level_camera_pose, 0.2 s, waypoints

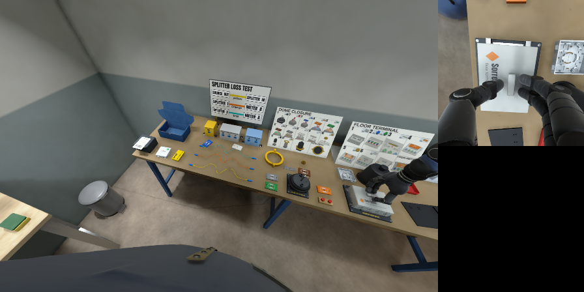R 842 774 344, -1 100 1, 30 0 95, 29, tips 0 -26 177, 15 25 178, -15 26 178. Base. Camera 856, -1 74 68, 100 1 0
R711693336499600501530500595029t500500500i500500500m500500500 B500500500

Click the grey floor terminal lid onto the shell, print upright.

R711688336499600501530500595030t500499500
